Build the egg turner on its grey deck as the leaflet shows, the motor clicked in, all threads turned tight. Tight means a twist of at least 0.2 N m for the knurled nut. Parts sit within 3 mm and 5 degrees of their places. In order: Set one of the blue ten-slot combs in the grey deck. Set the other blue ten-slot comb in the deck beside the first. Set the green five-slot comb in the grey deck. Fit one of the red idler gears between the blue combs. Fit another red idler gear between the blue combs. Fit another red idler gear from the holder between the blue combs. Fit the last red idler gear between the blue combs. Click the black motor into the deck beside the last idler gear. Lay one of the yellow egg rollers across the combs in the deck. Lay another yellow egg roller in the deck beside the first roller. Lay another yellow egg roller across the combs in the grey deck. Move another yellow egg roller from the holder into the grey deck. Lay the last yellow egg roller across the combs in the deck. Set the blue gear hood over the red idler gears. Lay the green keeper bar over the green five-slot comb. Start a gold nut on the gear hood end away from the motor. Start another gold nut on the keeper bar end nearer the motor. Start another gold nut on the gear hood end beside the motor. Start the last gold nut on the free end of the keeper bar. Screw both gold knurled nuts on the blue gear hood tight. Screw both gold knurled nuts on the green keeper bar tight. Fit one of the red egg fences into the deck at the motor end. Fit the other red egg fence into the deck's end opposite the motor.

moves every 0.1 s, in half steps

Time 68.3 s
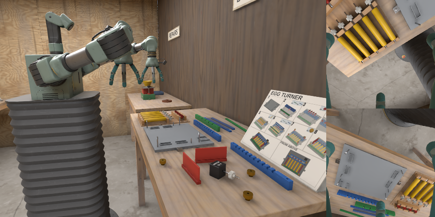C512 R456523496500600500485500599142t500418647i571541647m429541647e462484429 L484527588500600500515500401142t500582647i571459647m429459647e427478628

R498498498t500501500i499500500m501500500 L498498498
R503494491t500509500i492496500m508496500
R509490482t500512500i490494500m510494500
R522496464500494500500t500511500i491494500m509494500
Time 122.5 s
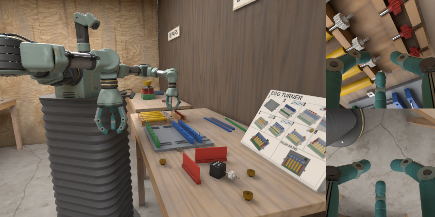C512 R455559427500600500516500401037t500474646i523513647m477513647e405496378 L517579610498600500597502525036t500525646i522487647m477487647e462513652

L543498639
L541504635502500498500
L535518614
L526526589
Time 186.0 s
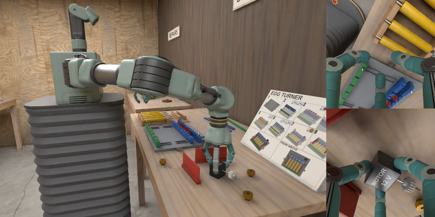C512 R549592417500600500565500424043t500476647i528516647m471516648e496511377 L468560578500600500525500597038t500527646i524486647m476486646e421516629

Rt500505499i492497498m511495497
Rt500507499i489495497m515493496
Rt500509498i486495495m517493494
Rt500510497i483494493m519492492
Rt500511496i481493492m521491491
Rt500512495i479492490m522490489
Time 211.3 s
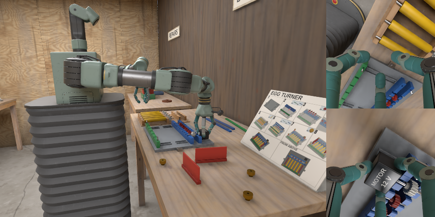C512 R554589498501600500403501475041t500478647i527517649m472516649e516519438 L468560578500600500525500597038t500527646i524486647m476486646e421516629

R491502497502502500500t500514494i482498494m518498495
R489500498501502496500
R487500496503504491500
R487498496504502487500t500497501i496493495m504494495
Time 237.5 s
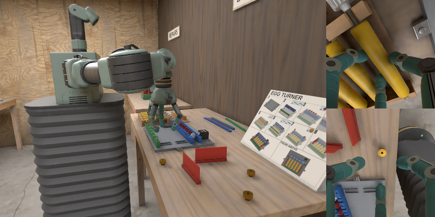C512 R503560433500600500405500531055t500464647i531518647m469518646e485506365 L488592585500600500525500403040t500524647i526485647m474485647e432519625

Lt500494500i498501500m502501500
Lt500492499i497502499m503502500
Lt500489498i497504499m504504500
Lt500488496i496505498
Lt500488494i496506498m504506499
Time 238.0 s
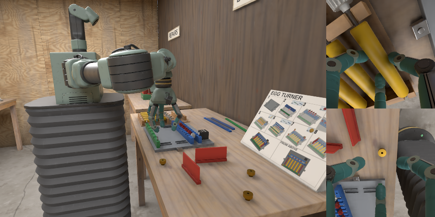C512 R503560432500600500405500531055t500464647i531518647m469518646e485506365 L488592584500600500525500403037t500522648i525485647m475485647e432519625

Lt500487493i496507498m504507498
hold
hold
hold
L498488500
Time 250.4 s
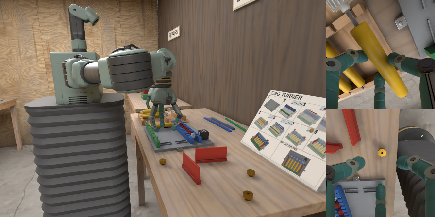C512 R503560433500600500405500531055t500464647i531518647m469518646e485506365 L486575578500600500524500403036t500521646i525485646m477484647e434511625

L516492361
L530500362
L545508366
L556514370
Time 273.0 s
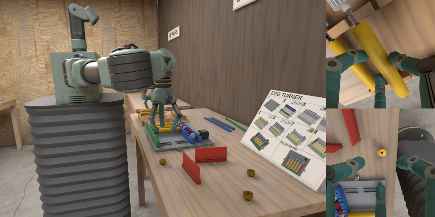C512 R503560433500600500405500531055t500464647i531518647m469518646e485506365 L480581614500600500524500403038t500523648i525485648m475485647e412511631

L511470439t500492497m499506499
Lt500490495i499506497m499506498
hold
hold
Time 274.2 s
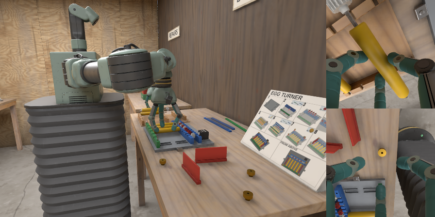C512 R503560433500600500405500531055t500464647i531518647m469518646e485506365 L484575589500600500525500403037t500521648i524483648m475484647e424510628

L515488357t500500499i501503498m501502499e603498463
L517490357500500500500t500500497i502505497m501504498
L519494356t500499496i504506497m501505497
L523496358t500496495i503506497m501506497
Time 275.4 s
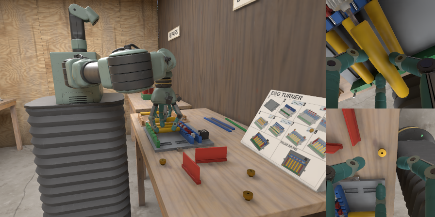C512 R503560432500600500405500531055t500464647i531518647m469518646e485506365 L502577522500600500525500403038t500523647i526486647m475486647e476515590

L553534391
L541546413e540538407
L526544442e522540439
L513528471
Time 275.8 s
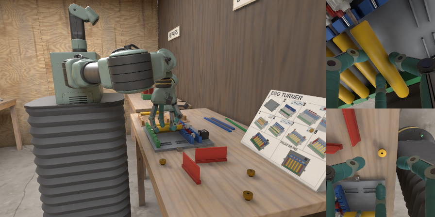C512 R503560432500600500405500531055t500464647i531518647m469518646e485506365 L509584508500600500525501403038t500523647i526486647m475486647e484520574

hold
hold
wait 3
L498498502
L497498505
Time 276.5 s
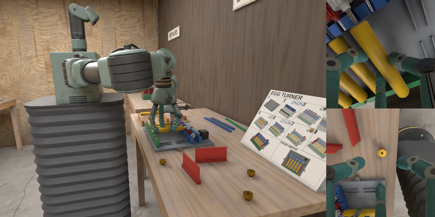C512 R503560432500600500405500531055t500464647i531518647m469518646e485506365 L510585507500600500524500403038t500523647i526486647m475486647e484522572

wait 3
L498498500
hold
L498500500
L498506500502500500500
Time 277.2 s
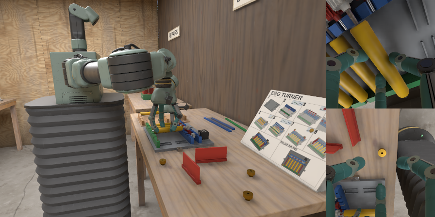C512 R503560432500600500405500531055t500464647i531518647m469518646e485506365 L510585507500600500525500403038t500523647i526486647m475486647e484522573

L498510498
L498512498
L498510498
L498510500
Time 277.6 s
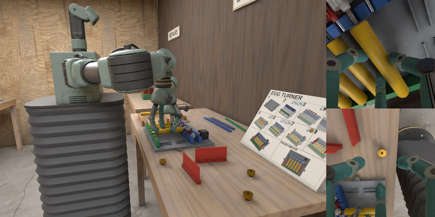C512 R503560432500600500405500531055t500464647i531518647m469518646e485506365 L510587507500600501525501403038t500523647i526486647m475486647e484522572

L498510500
L498512500
L498512500
L498510502
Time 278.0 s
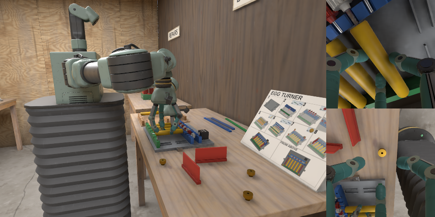C512 R503560432500600500405500531055t500464647i531518647m469518646e485506365 L510589507500600501525501403038t500523647i526485647m475486647e484524572

L498508500t500498500i498500500m500500499
Lt500496500i497501500
Lt500494499m500501499
Lt500492498i497503499m500503499
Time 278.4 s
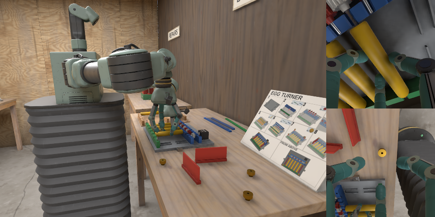C512 R503560432500600500405500531055t500464647i531518647m469518646e485506365 L510590507500600501525501403038t500522648i524484647m475484646e484525572

L496500503t500491496i497505498m500504499
Lt500491495i497507498m501506499
hold
Lt500499500i500501500m500501500
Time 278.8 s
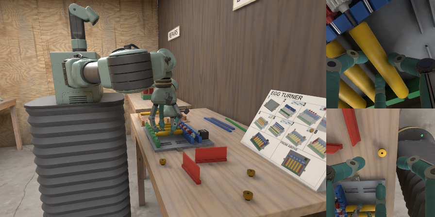C512 R503560432500600500405500531055t500464647i531518647m469518646e485506365 L510590507500600501524501403037t500521646i524484647m475484646e484525572

L498500500t500500501i500499500m500499500
Lt500501501i501499500m498499500
L498500500t500502500i503499500m497499500
Lt500504500i504498500m496498500
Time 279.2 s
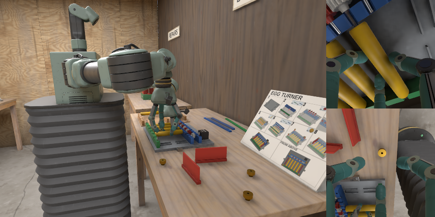C512 R503560432500600500405500531055t500464647i531518647m469518646e485506365 L510590507500600501525501403040t500524648i525483647m474483646e484525572

Lt500512499i508497500m493497500
Lt500511499m493497500
Li503500500m496499500
Li500502500m501501500
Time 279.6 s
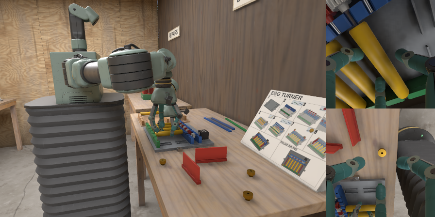C512 R503560432500600500405500531055t500464647i531518647m469518646e485506365 L510590507500600501525501403057t500535647i532480647m467480646e484525572

Lm503502500
hold
hold
Lt500499500
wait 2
L498480500i499500500m500501500
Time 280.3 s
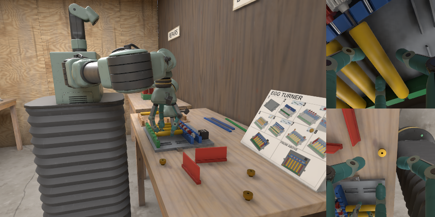C512 R503560432500600500405500531055t500464647i531518647m469518646e485506365 L510590507500600501525501403054t500535647i531482647m470482646e484525572

L497460507
L491444528
L482442558
L472454594
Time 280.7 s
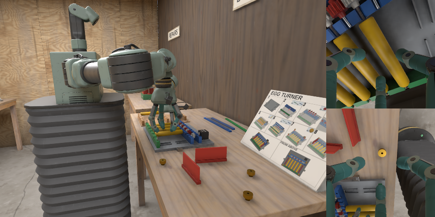C512 R503560432500600500405500531055t500464647i531518647m469518646e485506365 L509584510500600501524501403053t500535647i530482647m470483646e483520575

L465468620
L459484635
L458492640e420490618
L458496640e411496614
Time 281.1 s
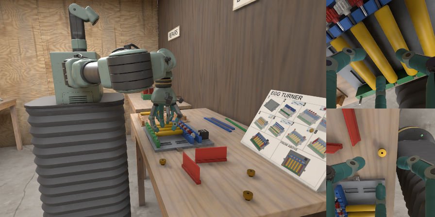C512 R503560432500600500405500531055t500464647i531518647m469518646e485506365 L504580531501600501525501403053t500535647i530482647m470483646e474516594

L458498640
L458498640
L458498642
L458496642
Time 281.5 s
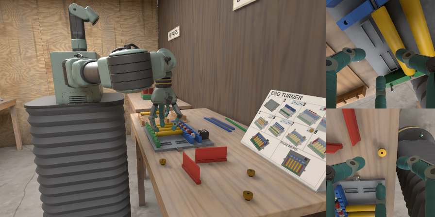C512 R503560432500600500405500531055t500464647i531518647m469518646e485506365 L497579553501600501524500403053t500535647i530482647m470483646e457515611

L458496640
L458496640
L458498640
L458498640
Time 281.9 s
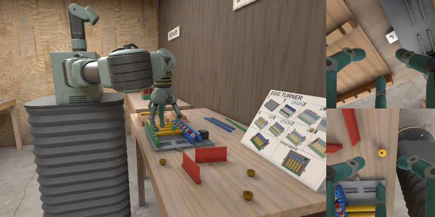C512 R503560432500600500405500531055t500464647i531518647m469518646e485506365 L491579576500600501524500403053t500535647i530482647m470483646e439512623

L458498640
L458498642
L460496639
L460498639
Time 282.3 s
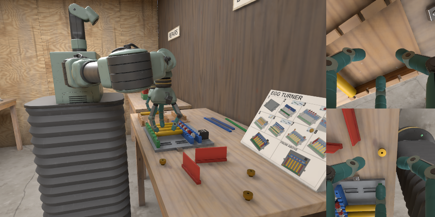C512 R503560433500600500405500531055t500464647i531518647m469518646e485506365 L485579599500600500524500403053t500535647i530482647m470483646e422510629

L460498639
L458502640
L459508633
L466520614
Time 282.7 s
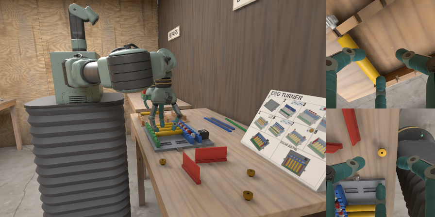C512 R503560433500600500405500531055t500464647i531518647m469518646e485506365 L479579622500600500525500403053t500535647i530482647m470483646e410510631

L473530586
L483526554
hold
hold
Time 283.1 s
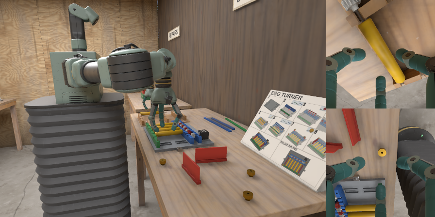C512 R503560433500600500405500531055t500464647i531518647m469518646e485506365 L476584633500600500524500403053t500535647i530482647m470483646e407511631

hold
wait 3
L499498496
hold
L499498496
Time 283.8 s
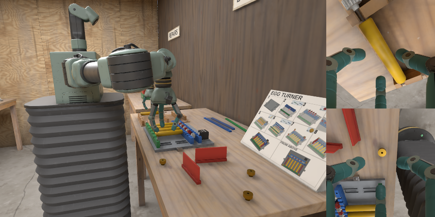C512 R503560433500600500405500531055t500464647i531518647m469518646e485506365 L476584633500600501525501403053t500535647i530482647m470483646e407511631

hold
hold
L498510498
L497522496498500500500
L497534496
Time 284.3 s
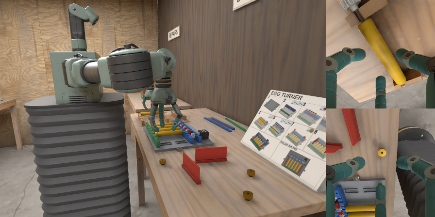C512 R503560433500600500405500531055t500464647i531518647m469518646e485506365 L476585633500600501524501403053t500535647i530482647m470483646e407511631

L498538498
L498536500
L498528500
L498518498
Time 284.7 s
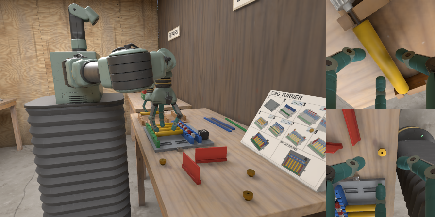C512 R503560433500600500405500531055t500464647i531518647m469518646e485506365 L476591633500600500525500403053t500535647i530482647m470483646e408513631

hold
hold
hold
hold
Lt500488500i495503500m506503500
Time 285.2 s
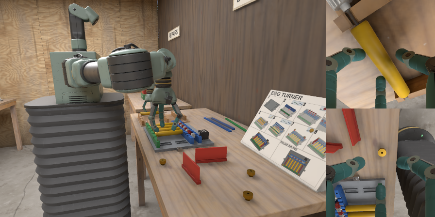C512 R503560433500600500405500531055t500464647i531518647m469518646e485506365 L476592633500600500525500403053t500535647i530482647m470483646e408514631

hold
Lt500488500i495503500
Lm502501500
Lt500494499m502502500
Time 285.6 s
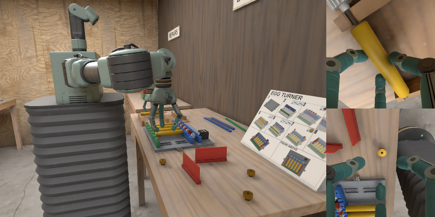C512 R503560433500600500405500531055t500464647i531518647m469518646e485506365 L476592633500600500525500403039t500524647i526484647m475485647e408514631

Lt500492498i497503499m502503500
Lt500490498i496505499m503504500
Lt500489497i496506498m504506499
Lt500489496i495507498m504507499
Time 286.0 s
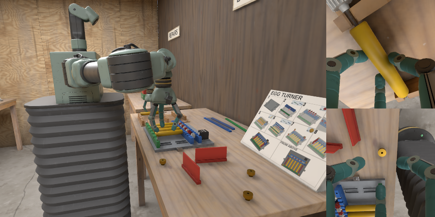C512 R503560433500600500405500531055t500464647i531518647m469518646e485506365 L476592633500600500525500403038t500522648i525484647m475484647e408514631

Lt500488494i495508497m505508498
hold
hold
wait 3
L500488500
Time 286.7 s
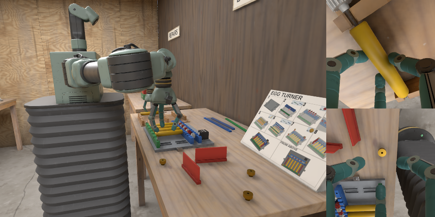C512 R503560433500600500405500531055t500464647i531518647m469518646e485506365 L476592633500600500525500403037t500522647i525485647m476485647e408514631

L500478498
L499464496
L501454492
L505448473
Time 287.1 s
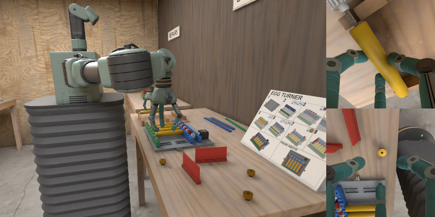C512 R503560433500600500405500531055t500464647i531518647m469518646e485506365 L476588632500600500525500403037t500522647i525485647m476485647e407512631

L510444452
L515450428
L518458418
L513474435
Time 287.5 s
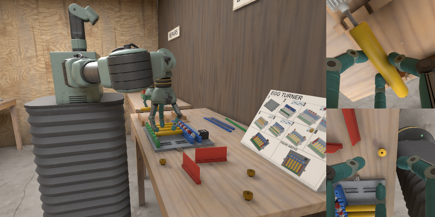C512 R503560433500600500405500531055t500464647i531518647m469518646e485506365 L478580623500600500525500403037t500522647i525485647m476485647e409510631

L505486462
hold
hold
hold
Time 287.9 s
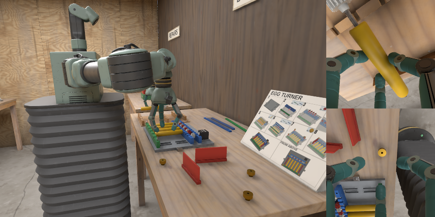C512 R503560433500600500405500531055t500464647i531518647m469518646e485506365 L479579619500600500525500403037t500522647i525485647m476485647e410510631

hold
L506492466
L512486431
L519482393500502500500e552492493
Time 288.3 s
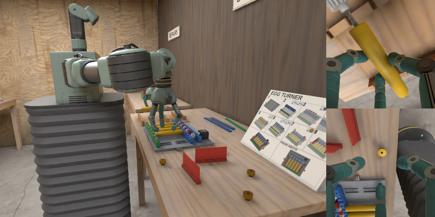C512 R502560433500600500405500531055t500464647i531518647m469518646e485506365 L480578613500600500524500403037t500522647i525485647m476485647e412510631

L522482374
L520484362
L517486359
L517488357
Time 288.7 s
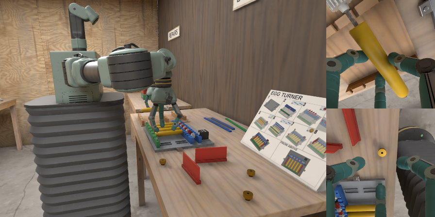C512 R503560433500600500405500531055t500464647i531518647m469518646e485506365 L484575591500600500524500403037t500522647i525485647m476485647e423509629

L519490356
L519492356
L521494358
L523496360
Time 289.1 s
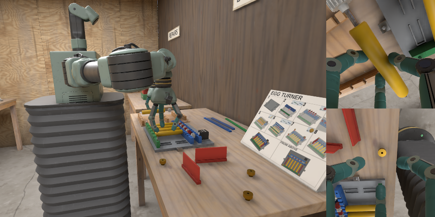C512 R503560433500600500405500531055t500464647i531518647m469518646e485506365 L487574568500600500524500403037t500522647i525485647m476485647e440511622

L527496359
L529498359
L534500360
L538502361
